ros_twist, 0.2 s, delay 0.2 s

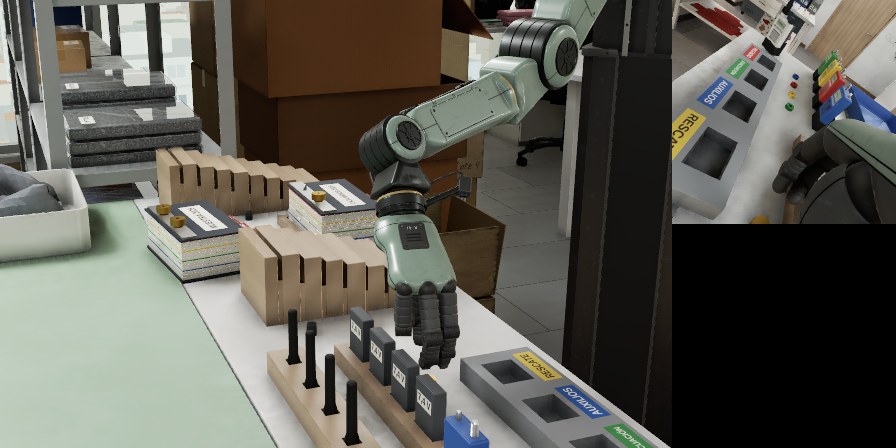R 764 -80 63, 0 0 -100, 78 62 0, 46, tips 19 23 149, 30 89 150, 9 88 150, -13 49 80. Base. Camera 1785 358 583, -83 -46 -31, -48 87 -1

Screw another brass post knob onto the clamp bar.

twist: {linear: {x: 0.001, y: 0.000, z: -0.007}, angular: {x: 0.00, y: 0.00, z: 0.00}}
gripper: {position: 0.047}
thumb: {thumb_x: 0.000, thumb_y: 0.000, thumb_z: 0.000}
index: {index_x: 0.000, index_y: 0.000, index_z: 0.000}
middle: {middle_x: 0.000, middle_y: 0.000, middle_z: 0.000}
ring: {ring_x: 0.000, ring_y: 0.000, ring_z: 0.000}
cmd_vel: {linear: {x: 0.000, y: 0.000}, angular: {z: 0.00}}
